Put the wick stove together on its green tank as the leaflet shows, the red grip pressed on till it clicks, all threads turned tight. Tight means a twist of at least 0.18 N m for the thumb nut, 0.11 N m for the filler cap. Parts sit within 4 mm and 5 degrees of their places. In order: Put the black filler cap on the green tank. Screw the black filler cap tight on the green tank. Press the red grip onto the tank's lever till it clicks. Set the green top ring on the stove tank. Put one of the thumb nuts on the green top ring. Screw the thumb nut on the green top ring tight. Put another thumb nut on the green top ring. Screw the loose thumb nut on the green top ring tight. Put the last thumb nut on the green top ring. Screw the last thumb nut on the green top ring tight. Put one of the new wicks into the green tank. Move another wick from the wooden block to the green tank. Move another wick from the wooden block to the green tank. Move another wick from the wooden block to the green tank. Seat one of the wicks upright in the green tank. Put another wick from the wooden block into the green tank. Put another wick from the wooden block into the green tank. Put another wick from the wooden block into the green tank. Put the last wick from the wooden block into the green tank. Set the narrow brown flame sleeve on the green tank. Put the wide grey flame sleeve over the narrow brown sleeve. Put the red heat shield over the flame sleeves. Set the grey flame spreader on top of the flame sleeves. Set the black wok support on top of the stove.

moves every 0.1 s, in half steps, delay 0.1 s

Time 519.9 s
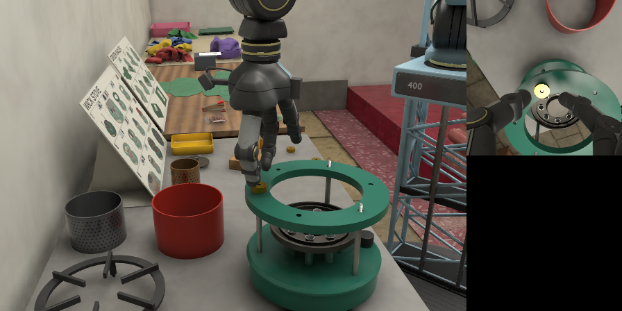C523 R508579430499600500536501593039t500469676i530623659m500531678r470623658e598449471

R511478558500464500500i500503497
R515498575502454498500i500505496
R521512588502444498500
R522522596500438500500i500502498
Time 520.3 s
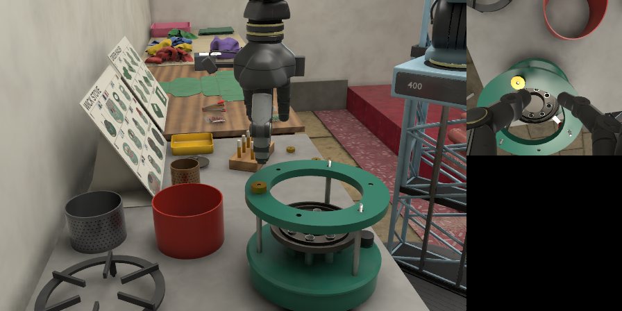C523 R510575443499600500509500600038t500469676i530624658m500530678r470624657e599441481

R523528601500436500500
R523528603500436500500
R523530603502434500500
R523530603502434500500
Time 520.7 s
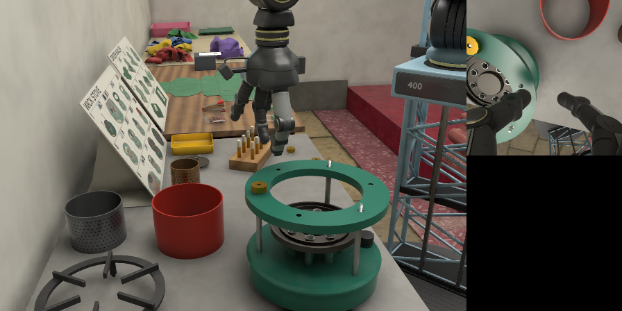C523 R515581463499600499463501593038t500469676i530625657m500530678r470624657e597435494

R523528603502436500500
R521528602500436500500
R523528605500436500500
R523530605500434500500
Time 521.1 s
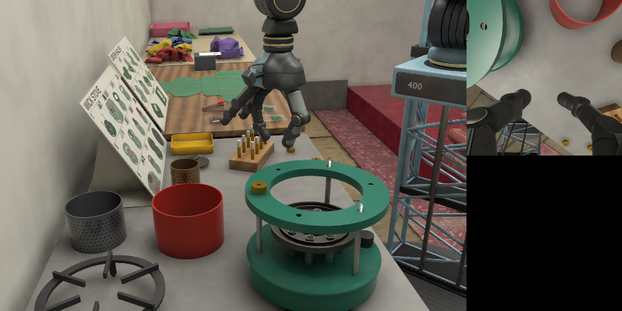C523 R520587484499600499425500566038t500469676i530625657m500530678r470624657e594430507

R521530602502434500500
R519528600502436500500
R519528598502438500500
R522528596500440500500
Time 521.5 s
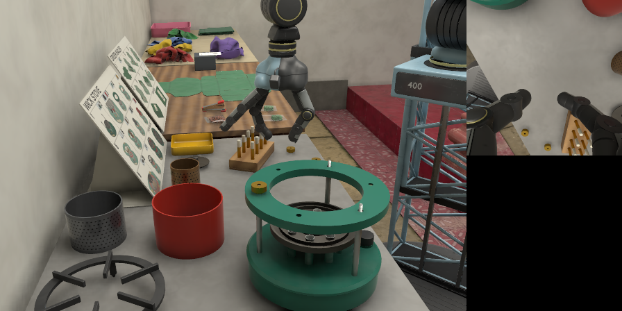C523 R524593505500600499403500525038t500469676i530625657m500530678r470624657e589428520

R520528594500442500500
R519526590500444500500
R519524588502444500500
R517524586502446500500
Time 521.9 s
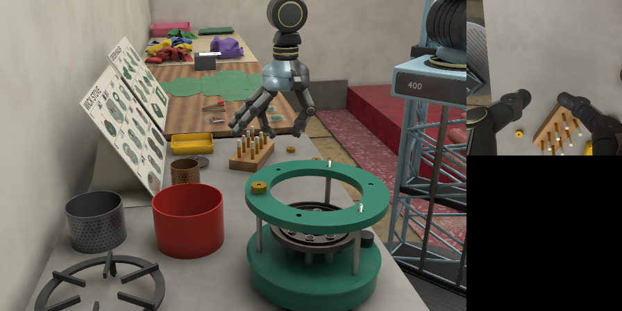C523 R528599524500600498401500483038t500469676i530625657m500530678r470624657e585428532

R517526586500446500500
R517526586500446500500
R519524588500446500500
R517524586502446502500
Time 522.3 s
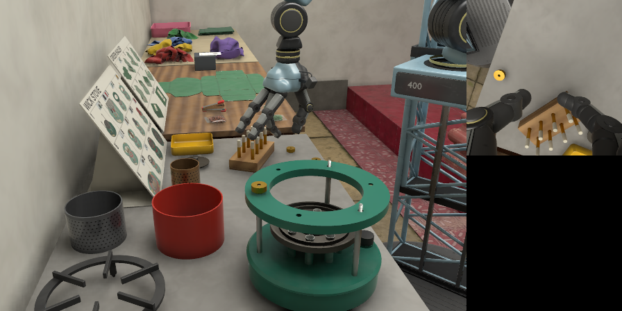C523 R532604542500600498416499446038t500469676i530625657m500530678r470624657e581429545

R517526588502446502500
R519526588500444500500
R519526590500444500500
R518530592500444500500
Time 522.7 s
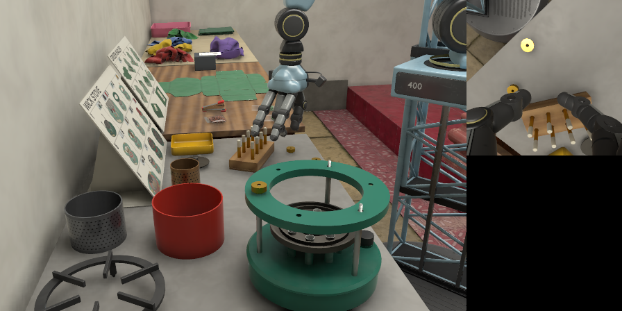C523 R536609560501600498443498418038t500469676i530625657m500530678r470624657e578431561

R518540582502448500500
R512550567502458502500
R508556544502472502500
R505552521
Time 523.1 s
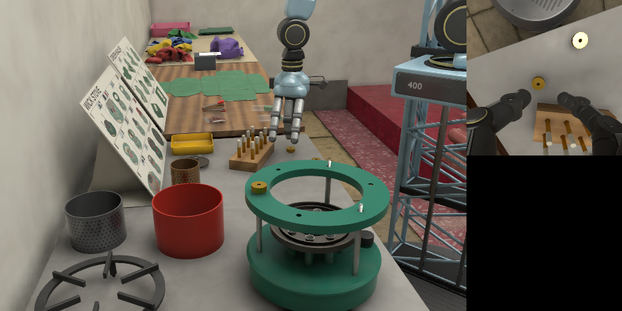C523 R539618575500600498474498403038t500469676i530625657m500530678r470624657e575437576

R503538507500496500500
R502518500
hold
R500500498
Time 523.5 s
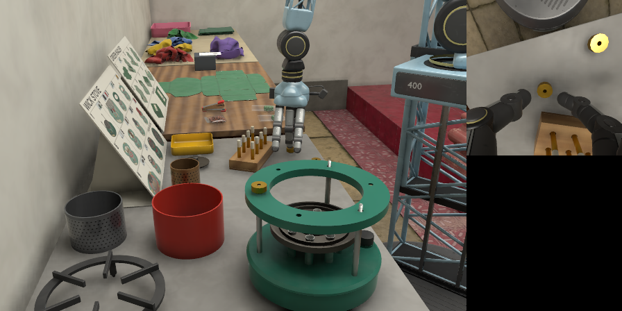C523 R539625577501600497478498402038t500469676i530625657m500530678r470624657e568443580

hold
R500502498
R500506498502502500500
R499510496
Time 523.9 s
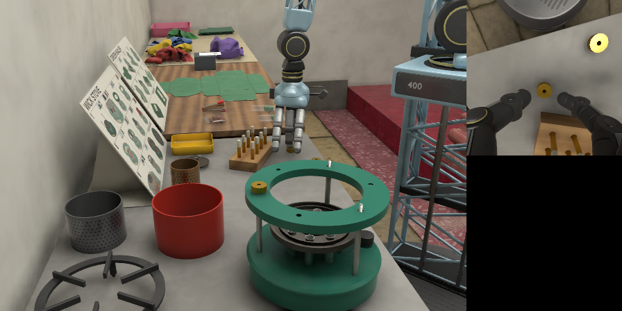C523 R539625577500600498478498403038t500469676i530625657m500530678r470624657e567443579

R499512496504500499500
R498510498
R499510496502500500500
R500512500
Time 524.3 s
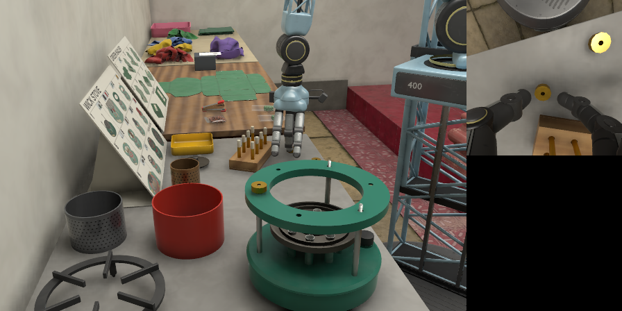C523 R539627576501600500477500403038t500469676i530625657m500530678r470624657e564444575

R500512500
R500512498
R500512498
R500512500
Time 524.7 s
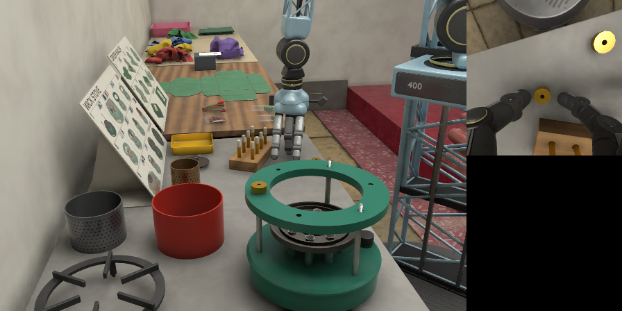C523 R539630576501600500477500403038t500469676i530625657m500530678r470624657e561446574

R500512500
R500500500t500504500m500497500
Rt500505500m500493500
Rt500505500m500490500
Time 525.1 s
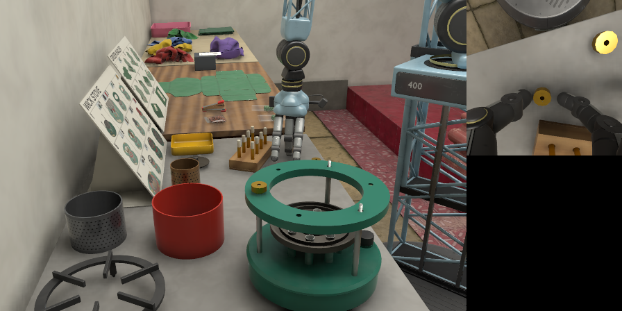C523 R539631576501600500477501403035t500470676i530625657m500528678r470624657e560447573

Rt500505500m500496500
Rt500505500m500496500
Rt500505500m500497500
Rt500506498i500498501m500490497r500499502
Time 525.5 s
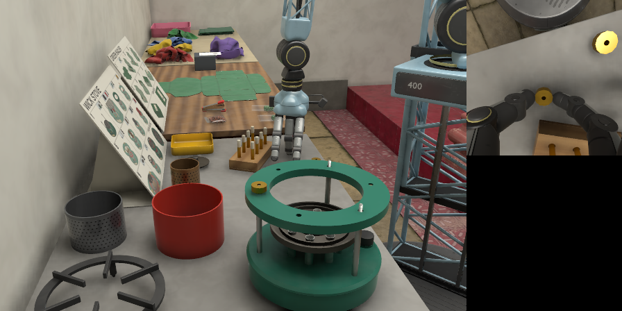C523 R539631576501600500477500403024t500475676i530625657m500522678r470624657e560447574

Rt500515493i500494505m500475489r500495505
Rt500523490i500493506m500464482r500493506
Rt500520491i500492506m500469485r500491507
Rt500520492i500492506m500469485r500492506
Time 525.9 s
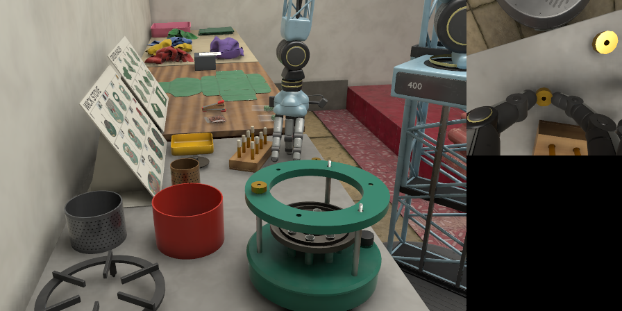C523 R539631576501600500477500403019t500477675i530619662m500519677r470619662e560447574

Ri500492506m500469486r500492506
Ri500492505r500492505
R500496500t500519493i500492505m500470486r500492505
R501482494500498500500i500492505r500492505
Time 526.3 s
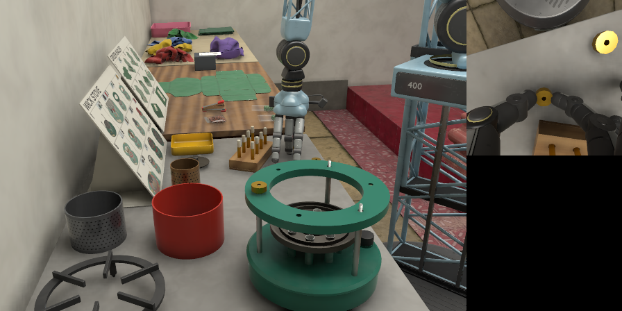C523 R539631576501600500477500403019t500477675i530609669m500519677r470609669e560447574

R500464484500494500500i500492505r500492505
R503452454500480500500t500518493i500492504m500471487r500493504
R502448421500464498500
R502446393502450498500i500495502
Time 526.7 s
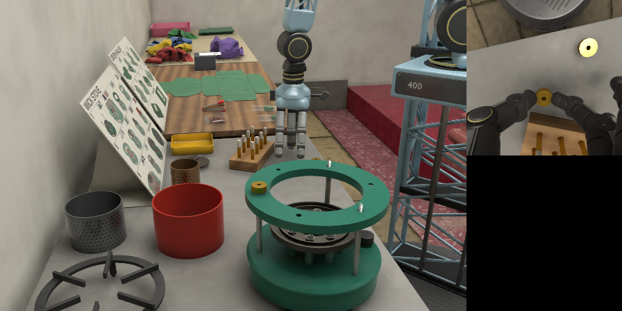C523 R539623570501600500487500401019t500477675i530599674m500519677r470600674e566442572

R503448377502442500500i500496502r500498501
R504448369500440500500m500472487
R503448371498440498500t500517493
R503448371498440498500r500499500
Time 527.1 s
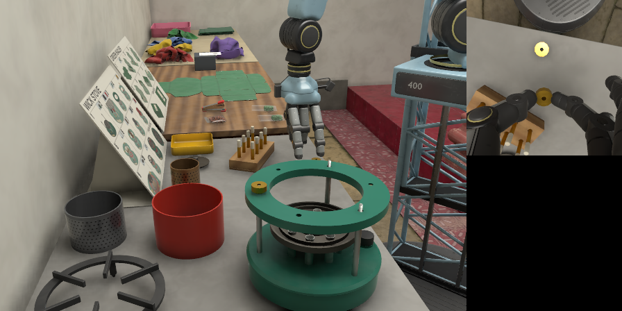C523 R539612545500600502527501404019t500477675i530595676m500520677r470598675e574434557

R503448371500440500500
R502450369500440500500r500499500
R502450369498438500500r500497501
R501450371498440498500
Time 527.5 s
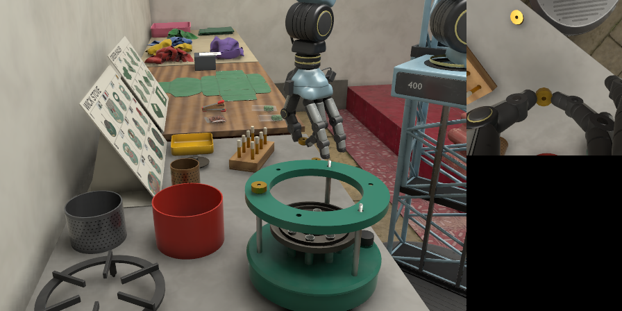C523 R540601518500600503565502424019t500477675i530594677m500519677r470597675e582429549

R503448371498440498500
R504448369498440498500
R503448371498440498500
R501450371500440500500
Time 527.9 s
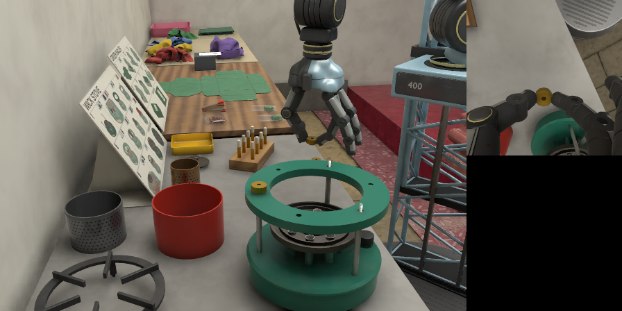C523 R541591492500600502591501459019t500477675i530594677m500519677r470595676e584427544

R501450371500440500500
R503452373498442500500
R504456383498446498500
R503472403498456500500
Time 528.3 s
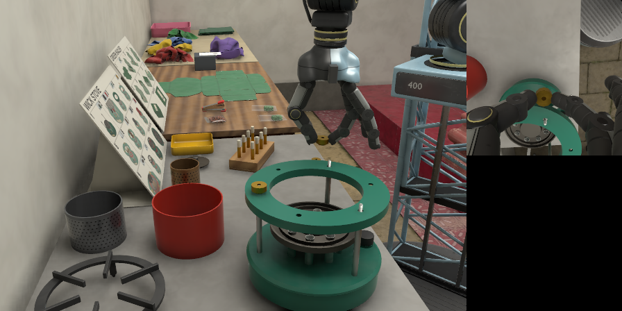C523 R542580465499600502600501500019t500477675i530594677m500519677r470594676e581429539

R503490428500468500500
R500514458500482500500
R499528482498492500500
R499524496
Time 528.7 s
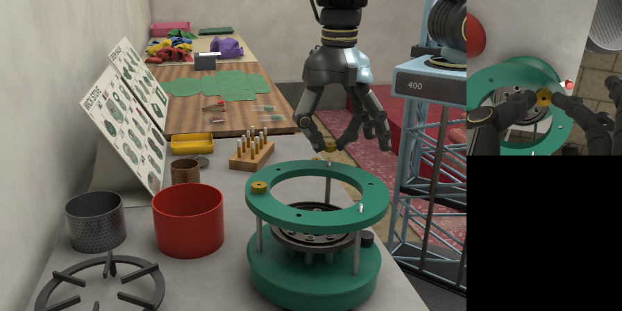C523 R542580452499600503598500520019t500477675i530594677m500519677r470594676e575434533

hold
hold
hold
R500500502
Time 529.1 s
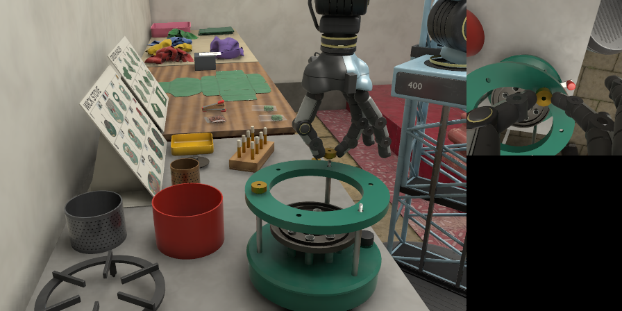C523 R542582452499600502598501521019t500477675i530594677m500519677r470594676e573435532

R502504502498500498500
R504506503498498498500
R502510500498498498500
R500510498
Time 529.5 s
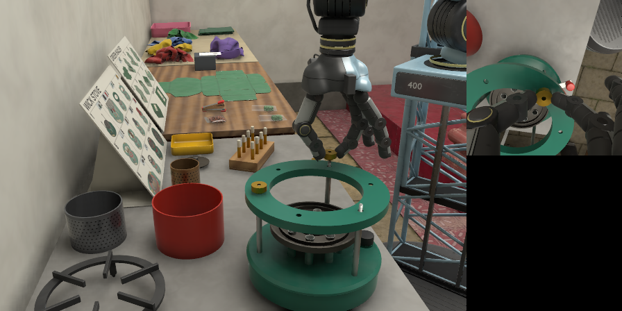C523 R542583453500600501598500522019t500477675i530594677m500519677r470594676e572436533

R500510500
R500510500
R502510500
R500510500
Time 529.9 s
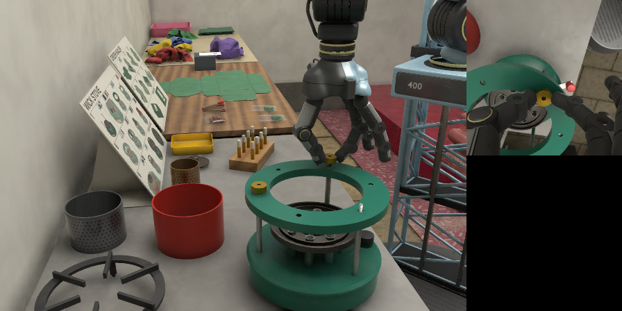C523 R542585452501600500598499522019t500477675i530594677m500519677r470594676e571437532

hold
R500498500t500519492m500470486
hold
R500500502
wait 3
R500500502500528500500t500521492m500468485
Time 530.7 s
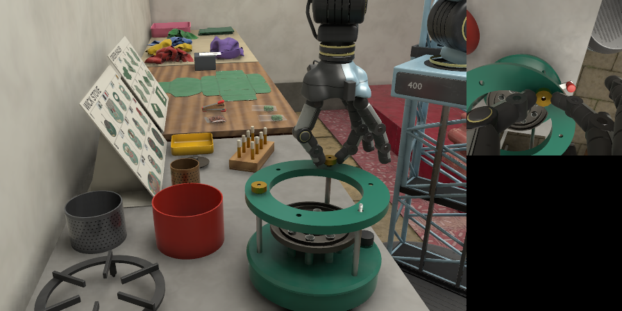C523 R542585452501600500598499522019t500477675i530594677m500519677r470594676e570437532

R498500502500558500500t500522491m500466483
R498500502500580500500
R498500502500590500500
R498500502500596500500
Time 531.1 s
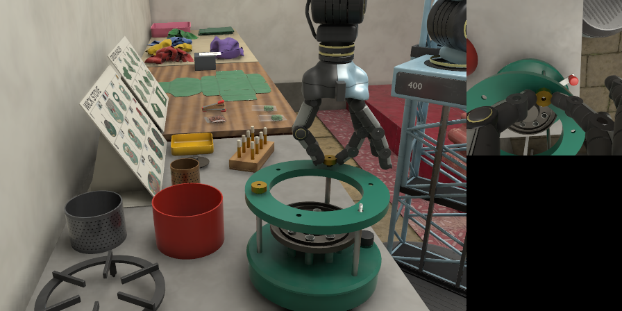C523 R542586452501600500599499488019t500477675i530594677m500519677r470594676e573435529

R498498502500596500500
R498498502500596500500
R498500502500596500500
R498498502500596500500
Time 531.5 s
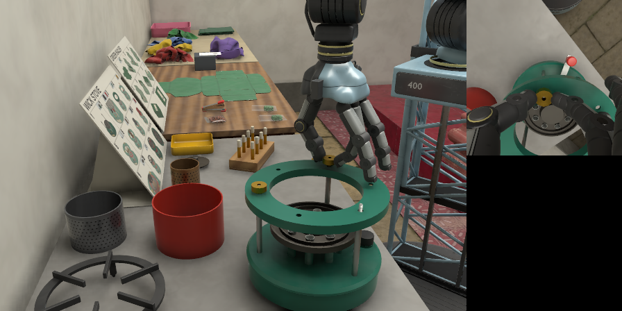C523 R542586452501600500570499429019t500477675i530594677m500519677r470594676e580432523

R500498502500594500500
R500500502500594500500
R500498502500594500500
R500498502500596500500
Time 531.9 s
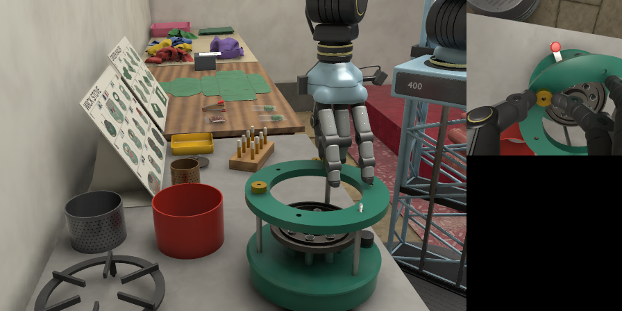C523 R542586452501600499510499401019t500477675i530594677m500519677r470594676e586431518

R500498502500596500500
R500498502500594500500
R500500500500594500500t500521492m500467484
R502500500500594500500
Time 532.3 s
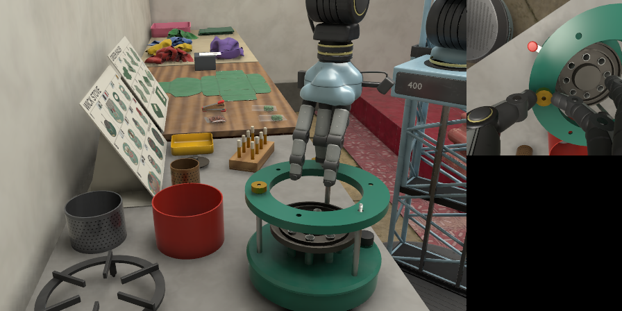C523 R542586452500600499445499416019t500477675i530594677m500519677r470594676e591429513

R502498500500594500500
R502500500500592500500
R502500500500592500500
R500500500500594500500
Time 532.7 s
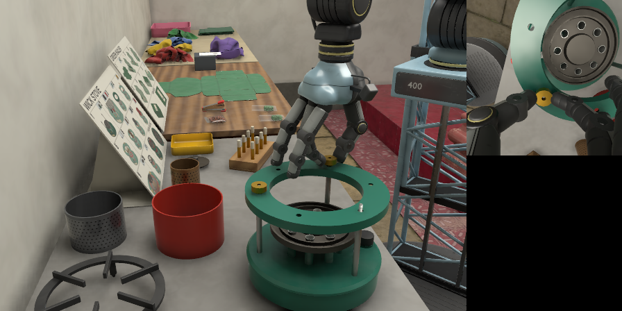C523 R542586453500600499405499469019t500477675i530594677m500519677r470594676e596429508

R500500500500594500500t500520492m500468485
R500500498500594500500
R500500498500594500500
R500500498500594500500e519502481
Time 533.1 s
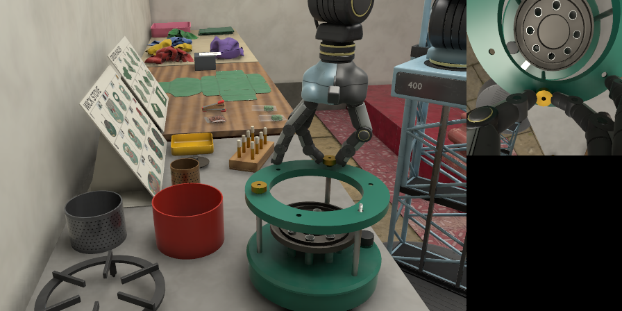C523 R542586453499600499407499536019t500477675i530594677m500519677r470594676e601429503

R500500500500592500500
R500500500498592500500
R500500498500594500500t500519492m500469485
R500500498500594500500
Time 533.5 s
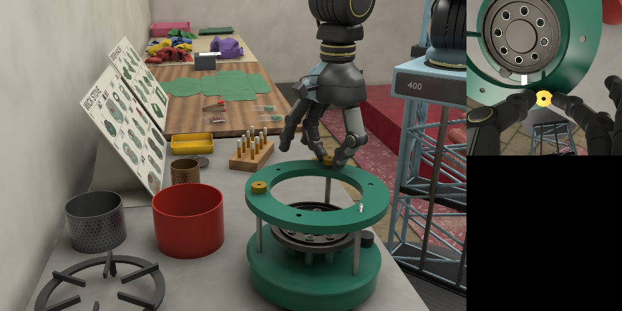C523 R542586453499600500449499586019t500477675i530594677m500519677r470594676e606430498

R498500498500594500500
R498500500500594500500
R498500498500592500500t500515495m500476490
R498500498500584500500t500505498m500492497
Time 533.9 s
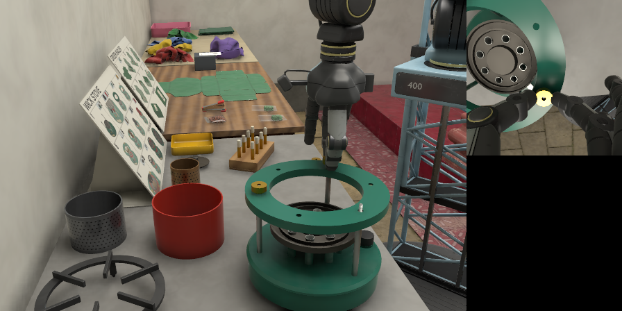C523 R542586453499600501514499599019t500477675i530594677m500519677r470594676e611431492

R498500500500572500500t500499500m500499500
R498502500500544500500m500501500
Rt500499500
Rt500499500
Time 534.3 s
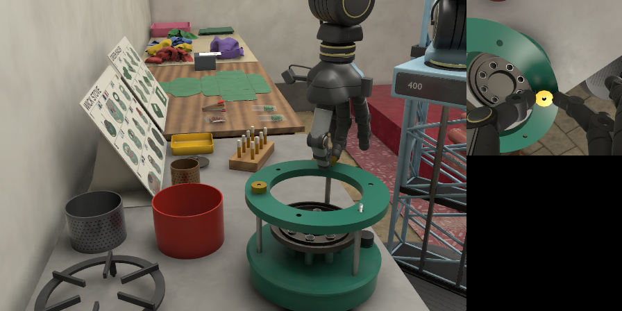C523 R542586452500600501560499580023t500476675i530594677m500522678r470594676e614432487

Rt500497500m500501500
Rt500494500i500510495m500505500r500510495
Ri500519490m500506500r500519489
Rt500497500i500520489r500520488
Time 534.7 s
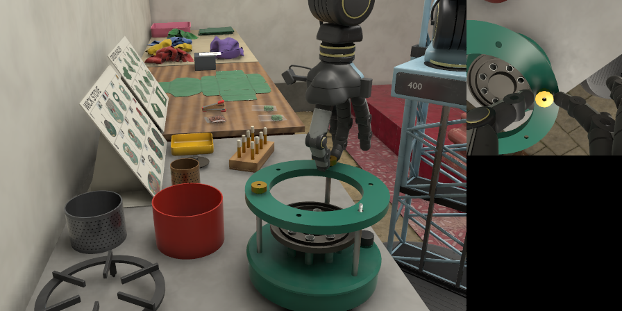C523 R542586452499600501561499580030t500472676i530599674m500525678r470599674e614433487

R500498500500494500500i500516489m500502500r500519487
R500494500500480500500i500509493r500513491
R500492500500460500500r500508493
R502490500498434500500i500506495r500504497
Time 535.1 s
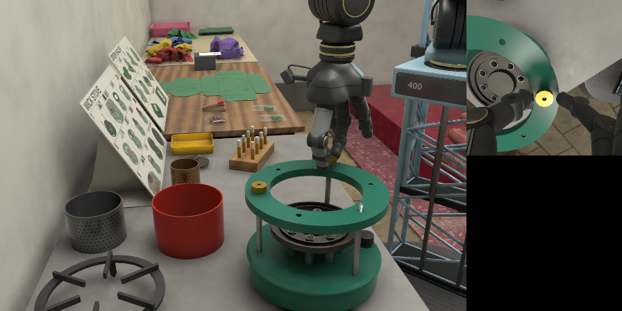C523 R542585452499600501553499585035t500470676i530616664m500528678r470622659e614432488

R502492502498414500500r500502498
R502496502500406500500i500505496
R500498500500404502500i500505496
R502500500500404500500i500505496r500504497
